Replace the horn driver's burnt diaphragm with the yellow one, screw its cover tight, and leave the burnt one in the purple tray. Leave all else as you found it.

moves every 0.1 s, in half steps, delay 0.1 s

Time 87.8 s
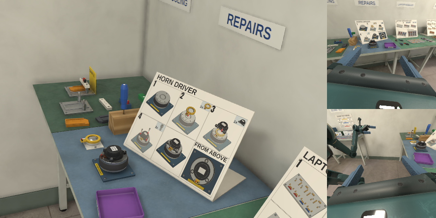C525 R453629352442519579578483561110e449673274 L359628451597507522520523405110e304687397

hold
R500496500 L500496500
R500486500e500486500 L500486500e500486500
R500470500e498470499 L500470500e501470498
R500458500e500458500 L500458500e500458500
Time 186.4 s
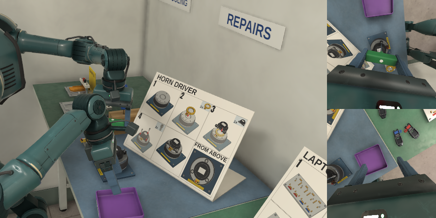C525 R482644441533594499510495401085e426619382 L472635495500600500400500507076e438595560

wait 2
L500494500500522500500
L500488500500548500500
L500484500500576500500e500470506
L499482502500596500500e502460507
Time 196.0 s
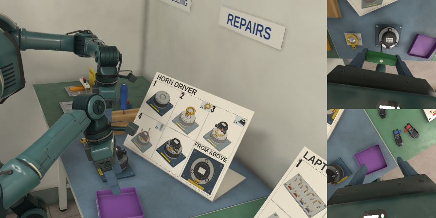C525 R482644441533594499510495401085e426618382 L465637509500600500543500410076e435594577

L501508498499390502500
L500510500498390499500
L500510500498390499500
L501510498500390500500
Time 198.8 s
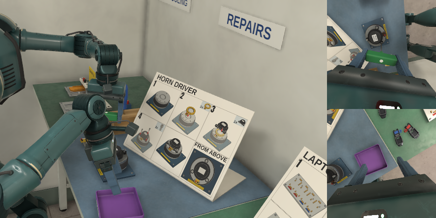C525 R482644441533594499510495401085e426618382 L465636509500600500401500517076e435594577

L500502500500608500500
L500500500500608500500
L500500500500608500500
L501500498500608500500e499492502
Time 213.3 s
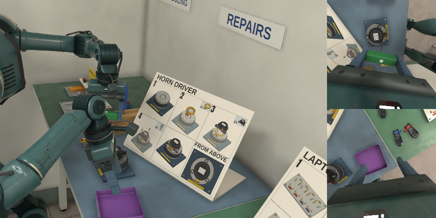C525 R482644441533594499510495401085e426619382 L465636509500600500400500507076e435595577

L500500500500608500500
L502500501500610500500
L502502501500608500500
L500500500500608500500
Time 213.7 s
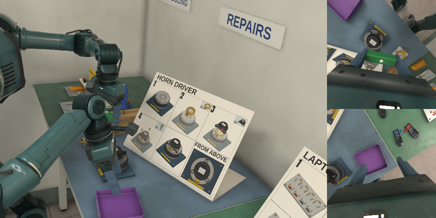C525 R482644441533594499510495401085e426618382 L465636509500600500436500577076e435594577

L500498500500608500500e499492502
L500498500500608500500
L501500498500608500500
L501502498500608500500
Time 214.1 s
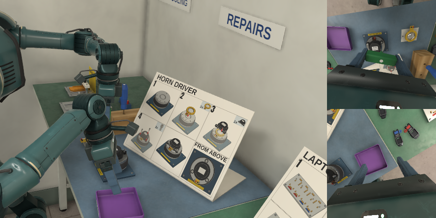C525 R482644441533594499510495401085e425617382 L465636509500600500510500599076e435593577

L501500498500610500500
L498498499500608500500
L498498499500608500500e501490503
Re504506501 L500500500501608498500
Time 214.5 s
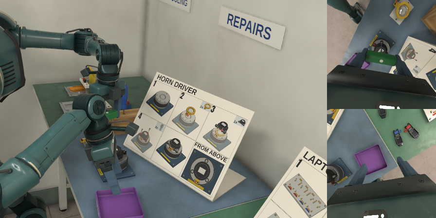C525 R482644441533594499510495401085e426618382 L465636509500600500579500562076e435592577

L500500500500610500500
L500498500500608500500
L498502499500608500500
L500500500500608500500
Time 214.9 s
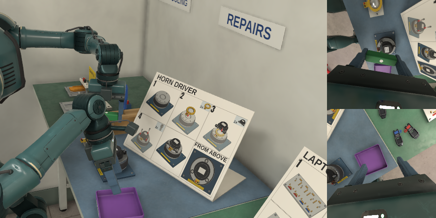C525 R482644441533594499510495401085e426618382 L465636509500600500599500486076e435591577

L500500500500608500500
L500498500498608499500
L498498499498610499500
L499500502501610498500e498496506
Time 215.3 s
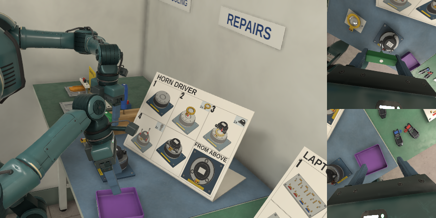C525 R482644441533594499510495401085e426618382 L465636509500600500558500419076e435591577

L499500502501608498500
L500500500500608500500
L500500500500602500500
L500502500500564500500
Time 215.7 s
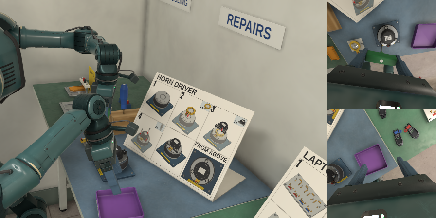C525 R482644441533594499510495401085e425618382 L465636509500600500491500400076e435591577

L500504500
L500506500500504500500
L500506500
hold
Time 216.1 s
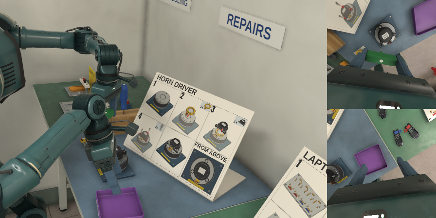C525 R482644441533594499510495401085e425618382 L465636509500600500463500407076e435591577

hold
L500506500500492500500
L500508500500480500500e498500506
L500508500500446500500e499502502
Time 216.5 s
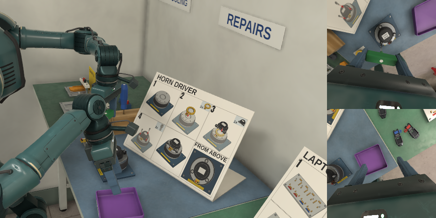C525 R482644441533594499510495401085e426618382 L465637509500600500467500406076e435591577

L502508501500412500500e499502502
L502508501500396500500e500502500
L500508500500392500500
L500508500500390500500
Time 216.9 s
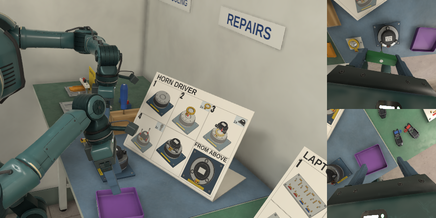C525 R482644441533594499510495401085e426618382 L465637509500600500529500404076e435591577

L500508500500390500500
L503510499499390502500
L503510499499390502500e501502498
L501510498500392500500
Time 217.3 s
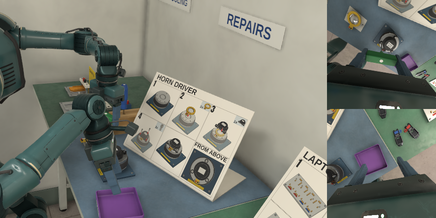C525 R482644441533594499510495401085e426618382 L465637509500600500589500454076e435592577

L500510500500392500500
L500510500498390499500
L500510500498390499500
L501510498500392500500
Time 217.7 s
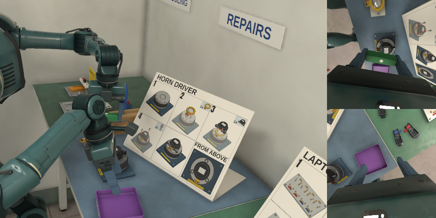C525 R482644441533594499510495401085e426618382 L465637509500600500595500532076e435593577

L503510499499392502500e501504498
L502510501497392501500
L500510500498390499500
L501510498500392500500
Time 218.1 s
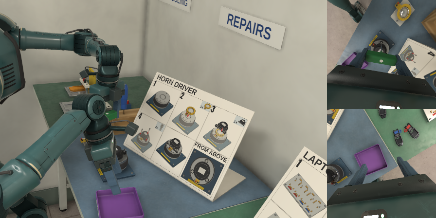C525 R482644441533594499510495401085e426619382 L465637509500600500553500585076e435593577

L501510498500392500500
L500510500498390499500
L500510500498390499500
L502510501498392499500e500504500
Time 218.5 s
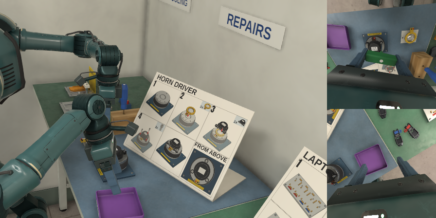C525 R482644441533594499510495401085e426619382 L465637509500600500466500594076e435596577

L501510498500392500500
L501510498500390500500
L500510500500390500500
L500510500498392499500
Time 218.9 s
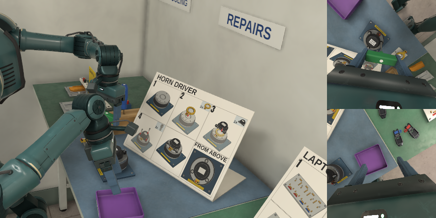C525 R482644441533594499510495401085e426618382 L465637509499600500409499542076e435597576

L500508500501398498500
L503504499500434500500
L502498501
L502494501
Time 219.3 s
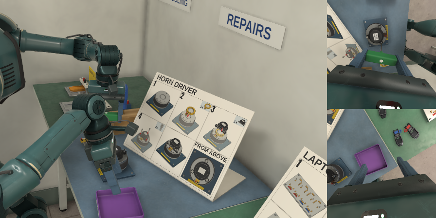C525 R482644441533594499510495401085e426618382 L465637509499600500401499485076e435598576

L500492500501506498500
L501494498501544498500e502484501
L501498498501586498500
L500500500500604500500
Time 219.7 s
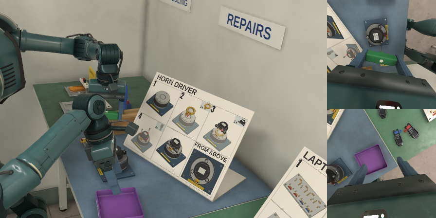C525 R482644441533594499510495401085e426619382 L465636509500600500400500507076e435596576

L500500500500608500500
L502500501500608500500
L500500500500608500500
L500500500500608500500e499492504
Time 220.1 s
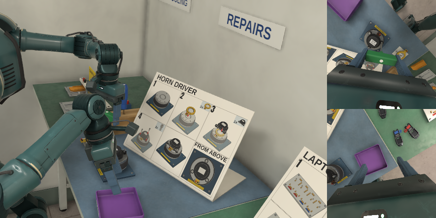C525 R482644441533594499510495401085e426618382 L465636509500600500435500576076e435595576

L500500500500608500500
L501498498500608500500
L501500498500608500500
L501500498500610500500
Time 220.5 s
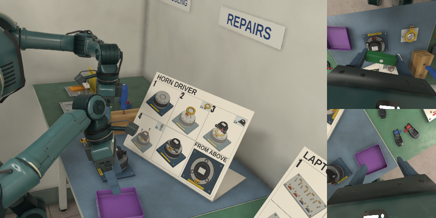C525 R482644441533594499510495401085e425618382 L466635509500600500510500599076e435594577

L500500500500610500500e501488503
Re502504501 L500500500500608500500
L500498500500608500500
L498498499500608500500
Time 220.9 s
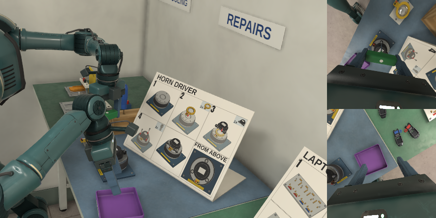C525 R483644441533594499510495401085e426618382 L466635509500600500579500562076e435592577

L498502499500610500500
L500500500500610500500
L500500500500608500500
L498500499500608500500
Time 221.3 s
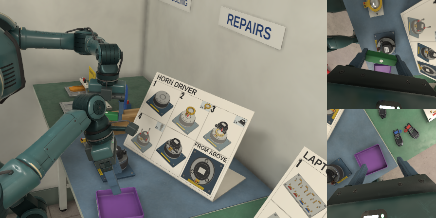C525 R482644441533594499510495401085e426618382 L465635509500600500599500486076e435592577

L498500499498608499500
L500500500498608499500
L499500502501608498500e499494504
L499500502501608498500
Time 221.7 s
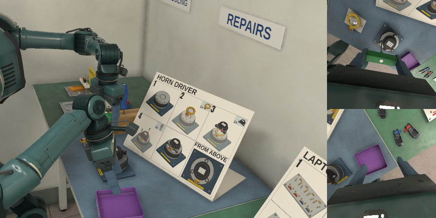C525 R482644441533594499510495401085e426618382 L465636509500600500566500425076e435592577

L500500500500610500500
L500500500500608500500
L500500500500602500500
L499500502500564500500
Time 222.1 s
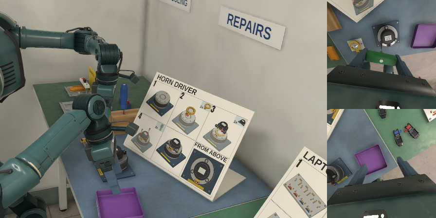C525 R483645441533594499510495401085e425618382 L465636509500600500482500402076e435591577

L499504502500524500500
L500506500
L500506500
hold
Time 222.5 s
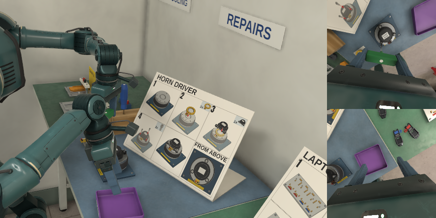C525 R482644441533594499510495401085e425618382 L465636509500600500464500407076e435592577

hold
L500506500500492500500
L500508500500480500500
L502508501500446500500e499502502
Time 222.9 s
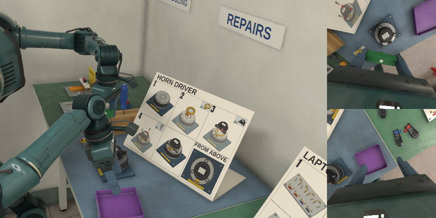C525 R482644441533594499510495401085e425617382 L465637509500600500466500406076e435592577

L503510499500410500500
L503510499500392500500
L501510498500390500500e501506498
L500510500500388500500e499504504
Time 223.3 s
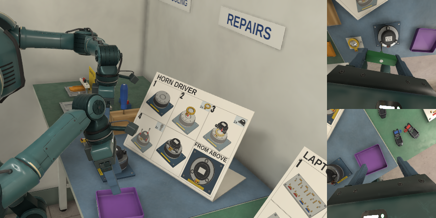C525 R482644441533594499510495401085e425618382 L465637509500600500531500405076e435592577

L500510500500388500500e499504502
L500510500500390500500
L503510499500388500500
L503510499499388502500
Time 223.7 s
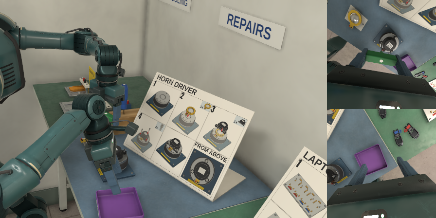C525 R482644441533594499510495401085e426618382 L465637509500600500590500457076e435593577

L503510499500388500500
L500510500500390500500e499504502
L500510500498390499500
L500510500498390499500
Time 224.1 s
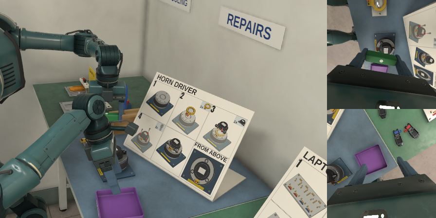C525 R482644441533594499510495401085e426618382 L465636509500600500593500536076e435594577

L501510498500388500500
L503510499500388500500
L503510499498388499500
L502510501498388499500e499508502
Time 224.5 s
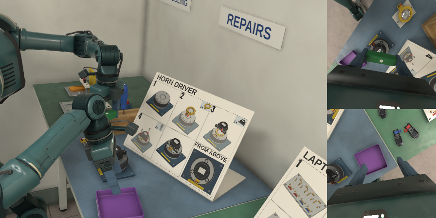C525 R482644441533594499510495401085e426618382 L465636509500600501537499593076e435596576

L500510500498390499500
L500510500500388500500
L501510498500388500500e499496502
L500510500500390500500e498488506
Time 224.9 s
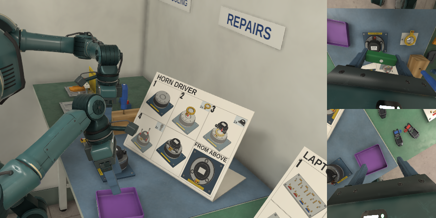C525 R482644441533594499510495401085e426618382 L465636509500600500458500591076e435595576

L500510500500390500500e497496508
L500510500500388500500e499506502
L500510500500394500500e499508502
L500510500500434500500
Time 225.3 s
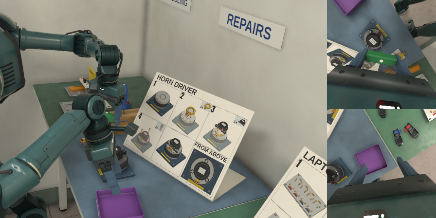C525 R482644441533594499510495401085e426618382 L465636509500600500405500532076e435595577

L500510500500476500500
L500510500500494500500
hold
hold
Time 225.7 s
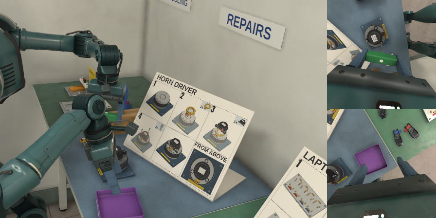C525 R482644441533594499510495401085e426618382 L465636509500600500401500513076e435595577

hold
L500506500
L500502500
L500500500
L500498500
L500496500
L500494500
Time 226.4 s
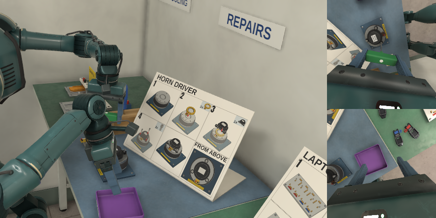C525 R482644441533594499510495401085e426618382 L465636509500600500401500513076e435595577

L501492498
L501492498
hold
L500498500
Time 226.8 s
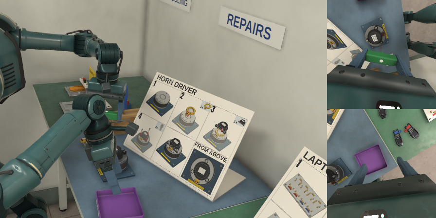C525 R482644441533594499510495401085e426618382 L465635509500600500401500513076e435594577

hold
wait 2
R494502530500496500500e516508514 L499478502
R487506561502490501500e532512528 L502456507e500460506
R483506585502486501500e547512540 L508442530500500494500e493442527
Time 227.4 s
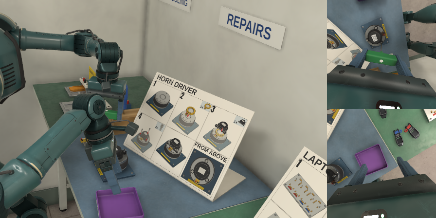C525 R482645445533594500512496401085e429620385 L465632509500600500401500513076e435590577

R479508595502486501500e553512548 L514438556500500489500e483446547
R477508600502484501500e557506554 L520440577501500485500e471444564
R477508602502484501500e559498557 L521444590502500484500e460450571
R477508600504484499500e555494560 L522448595502500482500e458466572
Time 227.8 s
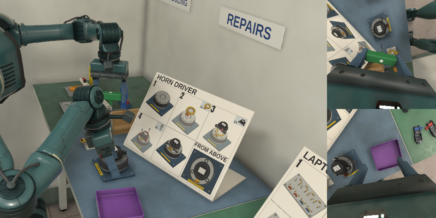C525 R477646465532594505523497403085e441621397 L469619522509600501401509513076e430578590

R477508600504484499500e551498565 L524450595502500482500
R477508600504484501500e549498572 L524450595502500484500
R479510601502484501500e546498575 L523448597502500484500
R483516596503484499500e535504576 L523448597502500482500
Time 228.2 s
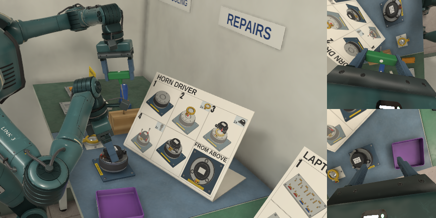C525 R473648487531594510534499406085e452620412 L474608542522598501403521513076e420575604

R487524586503484499500 L523450593504500482500
R497530558502490501500 L520456577503500484500
R505532527 L515466560502500488500
R506520508 L509480535
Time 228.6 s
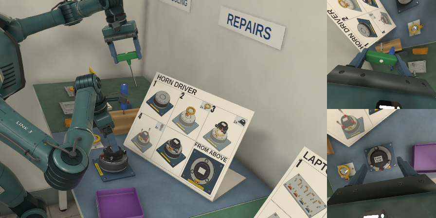C525 R471652502531594514542499409085e455622422 L478599559532595502406532514076e413573611

R502508501
hold
hold
hold
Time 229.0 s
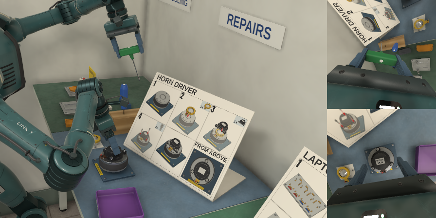C525 R471655503531594514543500410085e455624422 L479596564535594503407534514076e411573612

R501508503
R502520505500498500500
R506528506
R506530506501498498500
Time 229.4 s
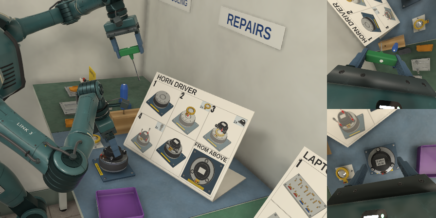C525 R472659504530594514543500410085e454625423 L479596564535594503407534514076e411573612

R504528506
R505522504500498500500
hold
hold
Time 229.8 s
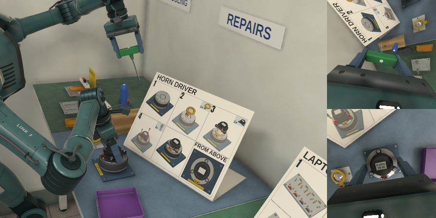C525 R473663505530594515544500410085e453626423 L479596564535594503407534514076e411573612

R500500500
hold
R500500500500500500460
R500500500500500500460
R500500500500500500460
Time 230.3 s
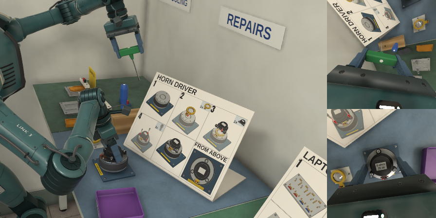C525 R473663505530594515544500410073e453626423 L479596564535594503407534514076e411573612

R500500500500500500460
R500500500500500500460
R500500500500500500490
R500500500500500500490
R500500500500500500490
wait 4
R500496500
R500492500
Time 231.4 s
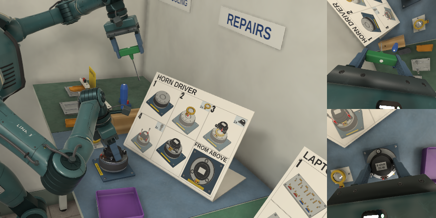C525 R473663505530594515544500410063e453626423 L479596564535594503407534514076e411573612

R499484502
R499480502
R500486500
hold
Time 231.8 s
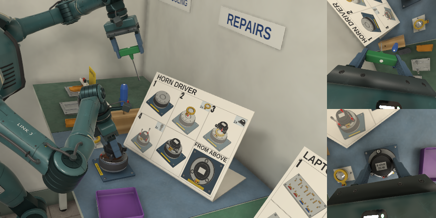C525 R473660505530594515544500410063e454625423 L479596564535594503407534514076e411573612

hold
R501486498
R503468497
R515444495
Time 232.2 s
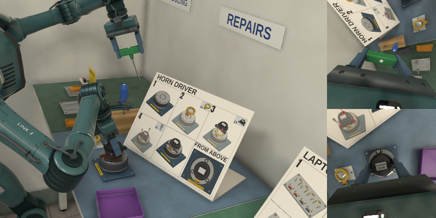C525 R473657505530594515545500411063e455624423 L479596564535594503407534514076e411573612

R530426487
R553428476
R574444465
R587468457
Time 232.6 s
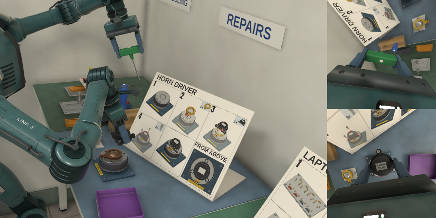C525 R484643500530594515545500411063e458616421 L479596564535594503407534514076e411573612

R592490454
R592514454
R587538458
R567566466
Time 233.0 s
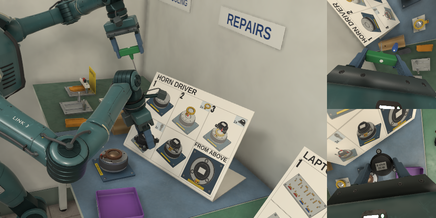C525 R503645490530594515545500411063e457614416 L479596564535594503407534514076e411573612

R547588476
R529594485
R518590491
R508576496
